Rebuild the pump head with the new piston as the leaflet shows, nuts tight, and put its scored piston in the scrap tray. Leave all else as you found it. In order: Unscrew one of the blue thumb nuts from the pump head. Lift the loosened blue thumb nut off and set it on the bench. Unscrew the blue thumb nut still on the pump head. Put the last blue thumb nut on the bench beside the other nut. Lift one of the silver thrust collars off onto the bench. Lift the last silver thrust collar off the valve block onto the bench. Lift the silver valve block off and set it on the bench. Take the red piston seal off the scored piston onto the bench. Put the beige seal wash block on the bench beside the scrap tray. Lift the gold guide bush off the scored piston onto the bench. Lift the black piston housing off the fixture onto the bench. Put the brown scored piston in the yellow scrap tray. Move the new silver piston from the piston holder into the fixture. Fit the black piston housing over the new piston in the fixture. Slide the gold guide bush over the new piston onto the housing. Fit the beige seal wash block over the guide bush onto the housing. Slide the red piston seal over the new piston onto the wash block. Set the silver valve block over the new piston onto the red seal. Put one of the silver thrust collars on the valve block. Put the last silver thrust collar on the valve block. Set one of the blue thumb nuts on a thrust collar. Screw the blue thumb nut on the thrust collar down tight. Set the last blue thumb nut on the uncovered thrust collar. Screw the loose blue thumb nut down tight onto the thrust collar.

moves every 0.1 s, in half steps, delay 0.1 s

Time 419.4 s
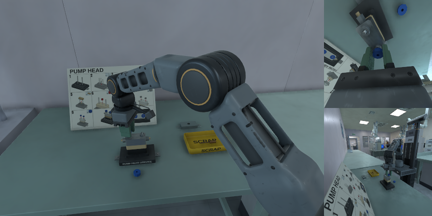C529 R467604390500600500458500409024e523529331

R500500502500612502500
R500500502500612502500
R500500502500612502500
R500500502500612502500
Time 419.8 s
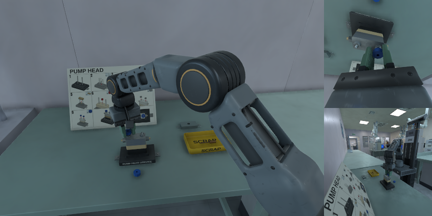C529 R467605390501600500405501470024e523529331

R500500500500612502500
R500500500500612502500
R500500500500612502500
R500500502500612502500
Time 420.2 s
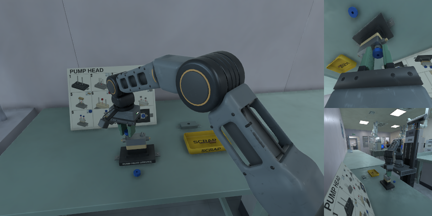C529 R467605390501600500414501551024e523530331

R500500502500612502500
R500500502502612502500
R500500502502612502500
R500500500502612502500
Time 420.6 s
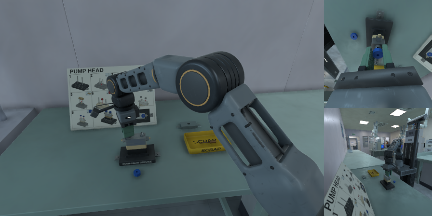C529 R467605390501600499480501598024e523530332

R500500500502612502500
R500500500502604502500
R500500500500566500500
R500500500500524500500
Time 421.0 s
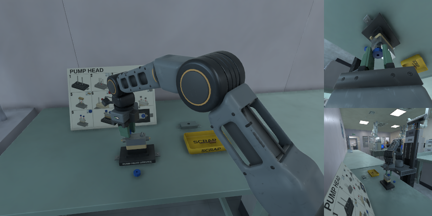C529 R467605390500600500554500584024e523529331

hold
hold
R500500500500500500510
R500500500500500500506
hold
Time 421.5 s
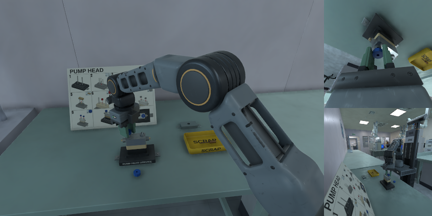C529 R467605390500600500558500581027e523529331

hold
R500500500500474500500
R502500500500430500500
R502500500500400500500
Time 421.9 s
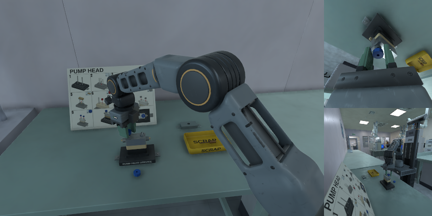C529 R467605390500600500537500593030e523529331

R500500500502390500500
R500500500502388500500
R500500500500388500500
R500500500500388500500
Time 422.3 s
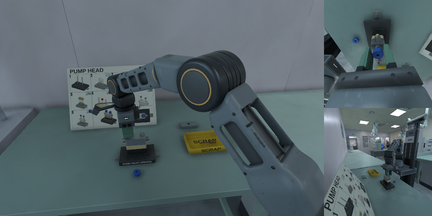C529 R467605390500600500456500590030e523529331

R500500500500388500500
R500498500500388498500
R500500500500388498500
R500500500500388500500
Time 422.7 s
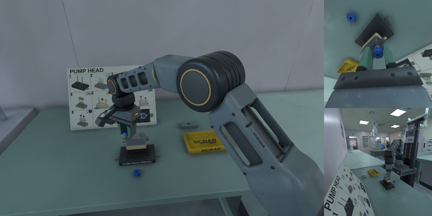C529 R467605390501600500404501528030e523530331

R500500500500388500500
R502500500502388500500
R500500500502388500500
R500498500500388500500
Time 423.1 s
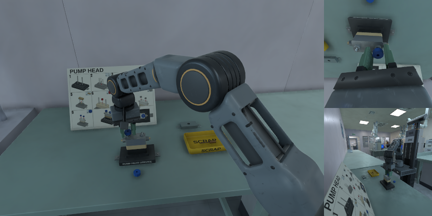C529 R467605390500600501415500447030e523529331

R500500500500388500500
R500500500500388500500
R500500500500388498500
R500500500500388498500
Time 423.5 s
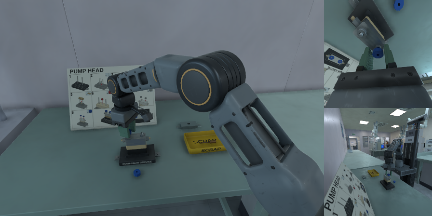C529 R467605390500600500482500402030e523529331

R500500500500388500500
R502498500502388500500
R502500500502388500500
R500500500500388500500
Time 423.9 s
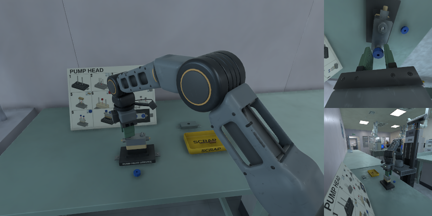C529 R467604390500600500561500421030e523529331

R500500500500388500500
R500500500500412500500
R500500500500458500500
hold
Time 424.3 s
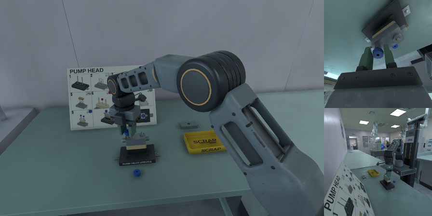C529 R467605390500600500595500470030e523529331

hold
R500500500500500500470
hold
hold
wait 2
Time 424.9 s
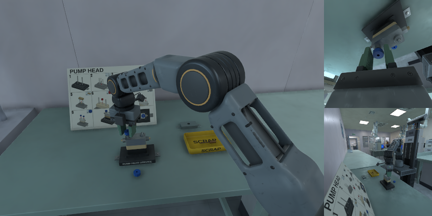C529 R467605390500600500595500470027e523529332

hold
hold
hold
R500498500500526500500
R500500500500570500500
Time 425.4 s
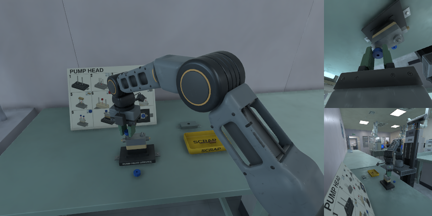C529 R467605390500600500595500468024e523529331

R500500500500600500500
R500498500500610500500
R500498500500612500500
R500500500500612500500
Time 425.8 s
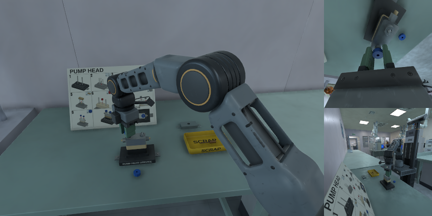C529 R467605390500600500549500413024e523529331

R500500500500612500500
R500500500500612502500
R500500500500612502500
R500498502500612502500
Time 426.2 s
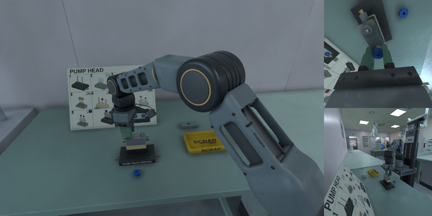C529 R467605390500600500468500405024e523529331

R500498502500612502500
R500500502500612502500
R500500502500612502500
R500500502500612502500
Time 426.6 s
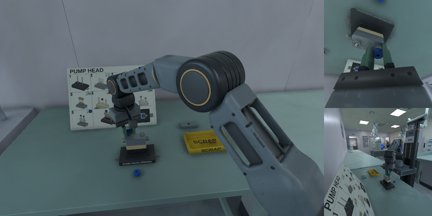C529 R467605390501600500408501460024e523529331

R500500502500612502500
R500498502500612502500
R500498502500612502500
R500500502500612502500
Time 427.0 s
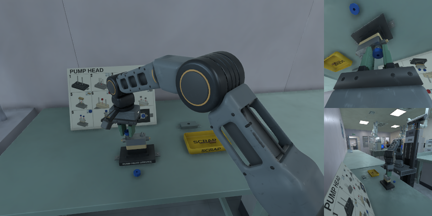C529 R467605390501600500409501541024e523530331

R500500502500614502500
R500500502502612502500
R500500502502612502500
R500498502502612502500
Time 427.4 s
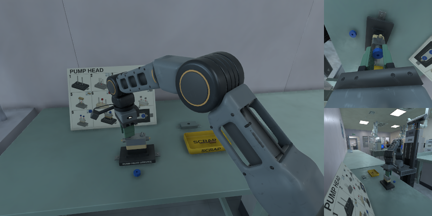C529 R467605390501600499470501595024e523530332

R500498500502612502500
R500498500502612502500
R500498500502588500500
R500498500500542500500
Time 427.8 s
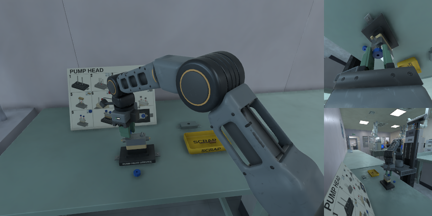C529 R467605390500600500549500587024e523530332

hold
R500498500500502500500
hold
hold
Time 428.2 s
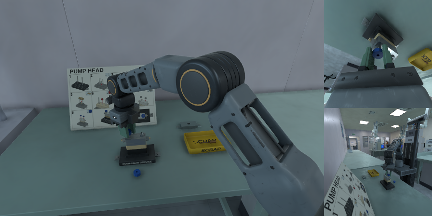C529 R467605390500600500558500581024e523530332

R500498500500498500510
R500498500500498500506
hold
hold
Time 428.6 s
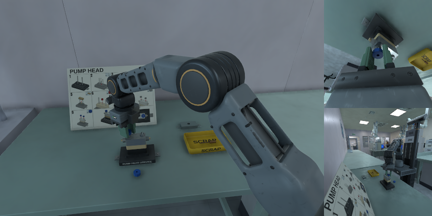C529 R467605390500600500558500582034e523529331

hold
R502502500
R502502500500476500500
R500500500502432500500
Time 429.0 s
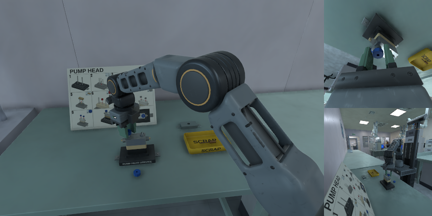C529 R467605390500600500552500585030e523529332

R500500500502400500500
R500500500500390500500
R500500500500388500500
R500500500500388500500
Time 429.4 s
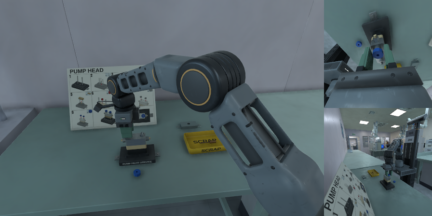C529 R467605390500600500476500597030e523529331

R502500500500388498500
R502500500500388498500
R500500500500386500500
R500498500500388500500
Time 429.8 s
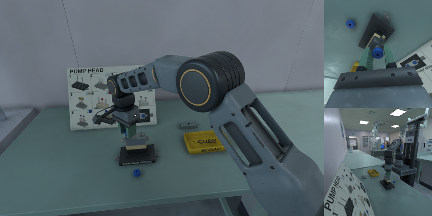C529 R467605390500600500412500547030e523529331

R500500500500388500500
R500500500500388500500
R500500500500388500500
R500500500502388500500
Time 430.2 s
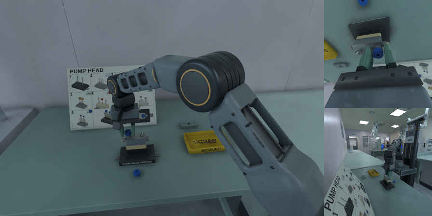C529 R467605390500600500406500466030e523530332

R500500500502388500500
R500500500500388500500
R500500500500388500500
R500500500500388498500
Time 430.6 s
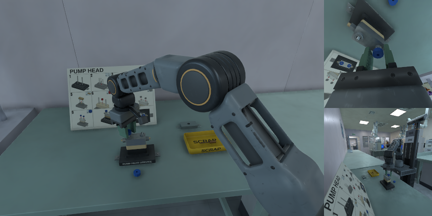C529 R467605390500600500462500407030e523529331

R502498500500388498500
R500500500500388500500
R500500500500390500500
R500500500502388500500
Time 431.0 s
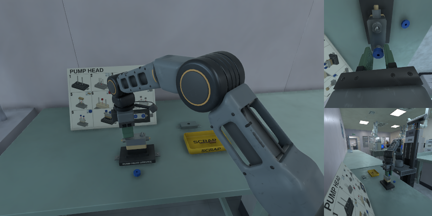C529 R467605390500600500543500410030e523530332

R500500500502388500500
R500500500500388500500
R500500500500412500500
R500500500500456500500
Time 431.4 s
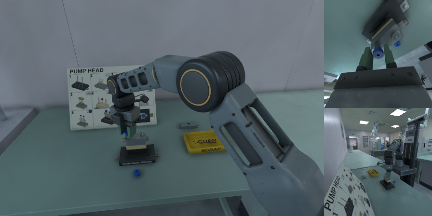C529 R467605390500600500594500465030e523530331

hold
hold
R500500500500502500470
hold
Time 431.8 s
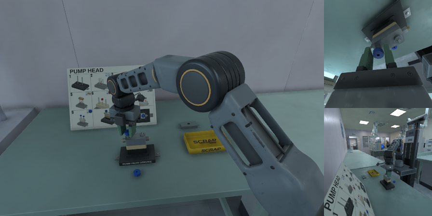C529 R467605390500600500595500470030e523529331

hold
hold
hold
hold
R500500500500524500500
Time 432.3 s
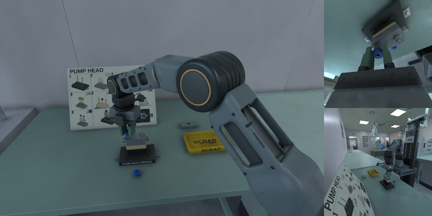C529 R467605390500600500595500470024e523529331

R500500500500570500500
R500500500500602500500
R500500500500610500500
R500500500500610502500
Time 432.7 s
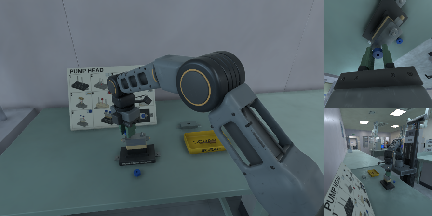C529 R467605390500600500566500425024e523529331

R500500500500612502500
R500500500500612502500
R500500500500612502500
R500500500500612502500
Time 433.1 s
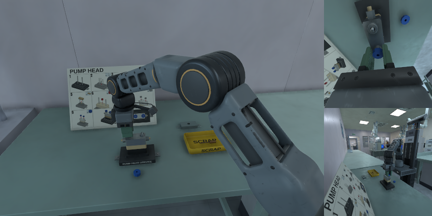C529 R467605390501600500489500401024e523529331

R500500500500612502500
R500500502500612502500
R500500502500612502500
R500500502500612502500
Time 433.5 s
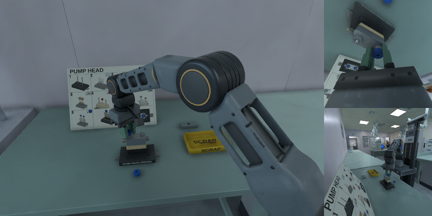C529 R467605390501600500418501442024e523530331

R500500502500612502500
R500500502500612502500
R500500502500612502500
R500500502500612502500
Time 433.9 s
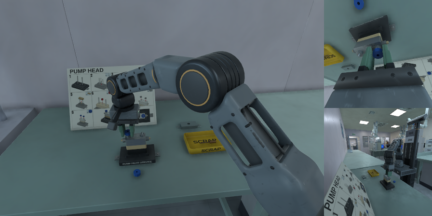C529 R467605390501600500402501522024e523530332

R500500502500612502500
R500500502502612502500
R500500502502612502500
R500500502502612502500
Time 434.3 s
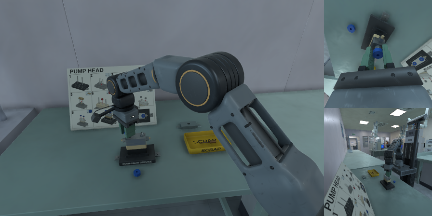C529 R467605390501600499451501587024e523530332

R500500500502612502500
R500500500502612502500
R500500500502612500500
R500500500500588500500
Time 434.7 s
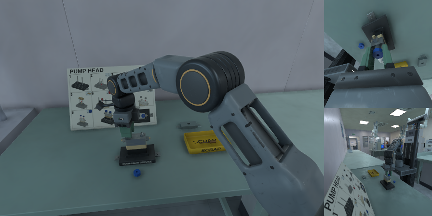C529 R467605390500600500532500595024e523530332

R500500500500544500500
hold
hold
R500500500500498500510
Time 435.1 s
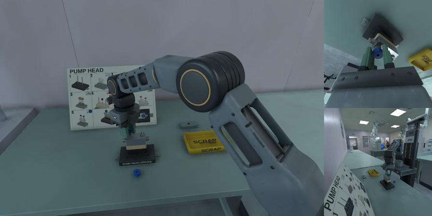C529 R467605390500600500558500581024e523530332

R500500500500500500506
R500500500500500500500
hold
hold
hold
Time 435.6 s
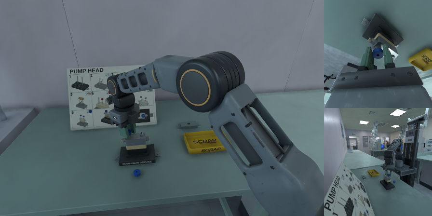C529 R467605390500600500558500581030e523530332

R502500500500492500500
R502500500500456500500
R500498500502416500500
R500498500502398500500
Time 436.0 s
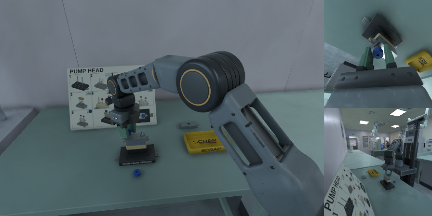C529 R467605390500600500538500592030e523529331

R500500500500394500500
R500502500500392500500
R500500500500394500500
R500498500500394498500
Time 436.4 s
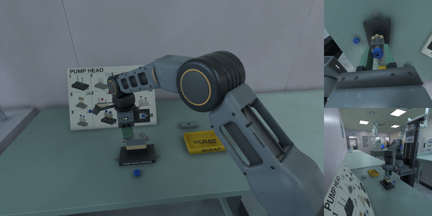C529 R467605390500600500461500592030e523529331

R500500500500392498500
R500502500500392500500
R500500500500392500500
R502498500500394500500
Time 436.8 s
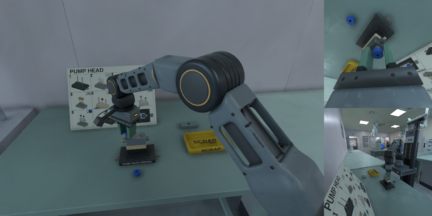C529 R467605390500600500407500536030e523530332

R500500500500394500500
R500500500500394500500
R500500500500392500500
R500500500502392500500
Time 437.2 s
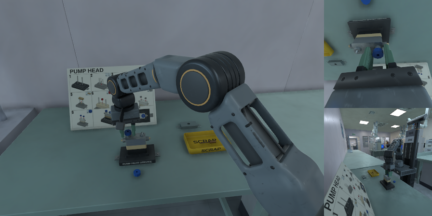C529 R467605390500600500409500458030e523530332

R500500500502394500500
R500500500500394500500
R500500500500392500500
R502500500500392500500
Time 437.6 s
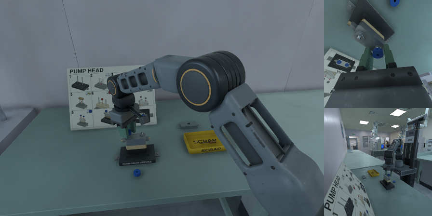C529 R467605390500600500476500403030e523529331

R502498500500394498500
R500500500502394498500
R500500500502400500500
R500500500500438500500
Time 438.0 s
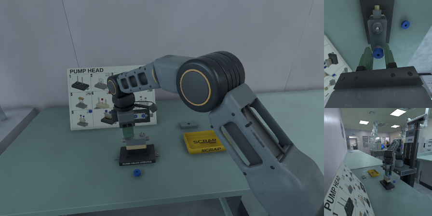C529 R467605390500600500544500410030e523529331

R500500500500478500500
hold
R500498500500500500470
hold
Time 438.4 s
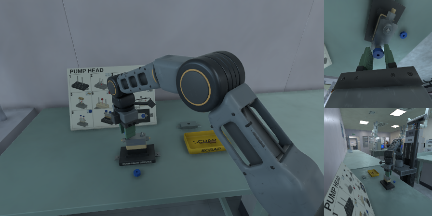C529 R467605390500600500560500420030e523529331

hold
hold
R500500500500508500500
R500500500500546500500
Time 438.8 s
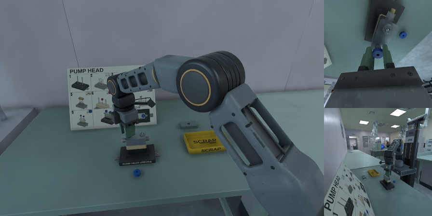C529 R467605390500600500559500419024e523529331

R500500500500586500500
R500500500500604502500
R500500500500608502500
R500500500500608502500
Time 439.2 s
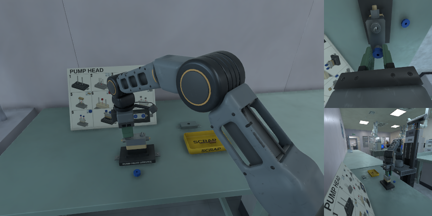C529 R467605390500600500501500400024e523529331

R500500500500610502500
R500500500500610502500
R500500500500610502500
R500500500500608502500
